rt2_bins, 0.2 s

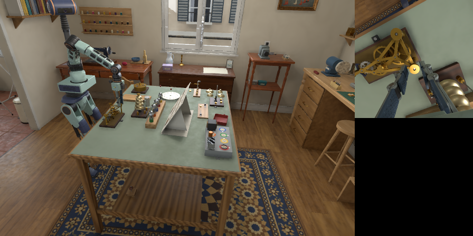R 504 -226 118, 0 0 -100, 16 99 0, 32. Base. Camera 1183 -1716 890, -12 86 -50, 99 15 2

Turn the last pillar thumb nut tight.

0 128 128 128 128 128 128 223 128 128 128
